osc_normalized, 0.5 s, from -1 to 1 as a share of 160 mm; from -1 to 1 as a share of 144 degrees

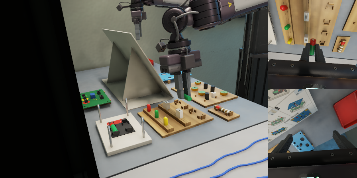R 428 -112 212, 0 0 -100, 0 -100 0, 110. L 264 387 88, -9 15 -98, -87 -49 0, 13. Base. Camera 334 938 322, 13 -93 -36, -99 -10 -9

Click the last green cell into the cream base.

[0.003, 0.002, -0.001, 0.000, 0.000, 0.000, -1.00, 0.797, 0.282, 0.100, 0.000, 0.002, -0.016, 1.00, 0.000, 0.000, 0.000]
